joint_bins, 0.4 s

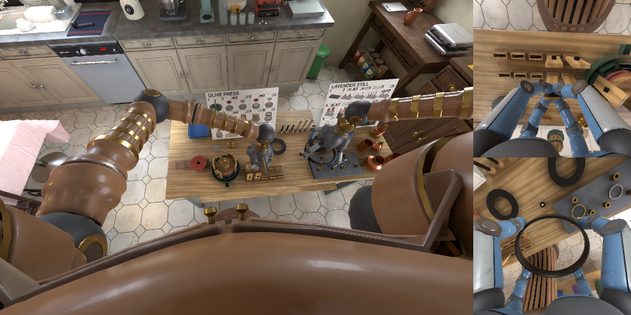R joints 80 105 -131 129 74 -49 -146, 421 -464 1021, 0 0 -100, -96 -27 0, 140, tips 0 -79 179, 79 0 179, 0 80 179, -80 0 179. L joints 4 70 -113 100 67 -72 60, 435 -162 904, -3 0 -100, -73 69 2, 6, tips 0 12 177, 11 2 176, -2 -14 177, -13 -3 177. Torso joints 520. Base. Camera 96 -12 1742, 42 -4 -91, -11 -99 0

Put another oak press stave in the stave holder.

128 128 128 128 128 128 128 163 128 128 128 128 128 128 128 128 128 128 128 128 127 127 125 131 120 128 135 1 128 128 128 128 128 128 128 128 128 128 128 128 128 128 128 128
